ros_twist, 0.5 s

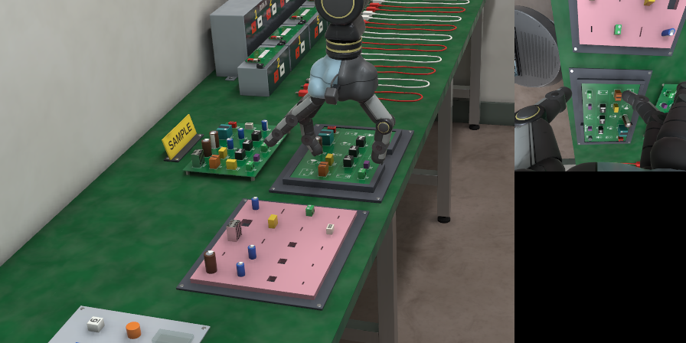R 530 113 77, 5 0 -100, 98 19 5, 89, tips 0 -63 176, 30 125 156, 0 50 178, -30 124 157. Camera -110 1329 736, 50 -74 -45, -85 -52 -9

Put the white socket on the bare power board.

twist: {linear: {x: -0.038, y: 0.121, z: -0.004}, angular: {x: 0.01, y: 0.00, z: 0.00}}
gripper: {position: 0.053}
thumb: {thumb_x: 0.000, thumb_y: 0.025, thumb_z: -0.010}
index: {index_x: 0.000, index_y: 0.000, index_z: 0.000}
middle: {middle_x: 0.000, middle_y: -0.035, middle_z: -0.032}
ring: {ring_x: 0.000, ring_y: 0.000, ring_z: 0.000}
